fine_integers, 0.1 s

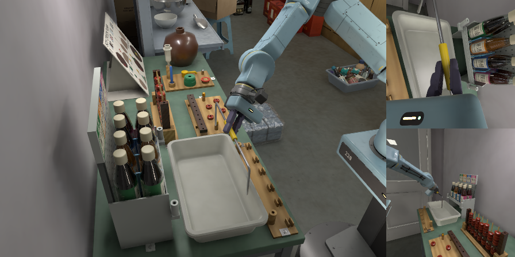R 573 -60 235, 55 59 -58, 72 0 69, 13. Base. Camera 781 545 726, -15 -78 -61, -98 20 -2
57275,-5969,23528,16531,21615,13874,1308,0,0,0

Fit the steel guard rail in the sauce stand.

62271,-6003,25432,16467,21623,13778,731,4,0,0
